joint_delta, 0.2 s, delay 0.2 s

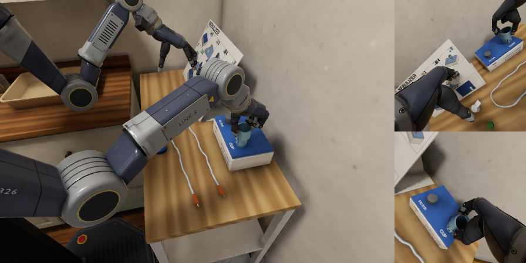R joints -17 43 -3 60 -1 -66 6, 638 -11 138, -1 0 -100, 97 25 -1, 35, tips 15 21 124, 24 70 125, 6 72 125, -10 43 56, -22 41 51. L joints 9 29 7 101 12 -96 -22, 524 267 222, 0 0 -100, -98 17 0, 96, tips 15 12 123, 21 -106 124, 4 -106 125, -13 -107 122, -28 -104 102. Torso joints 692. Base. Camera 369 -379 549, 24 68 -69, 94 -34 -2

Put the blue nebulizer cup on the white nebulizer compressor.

R500491499478499530502485t503538486i497482494m500480493r499500500l501499500 L500501500497500501500500 B500500500
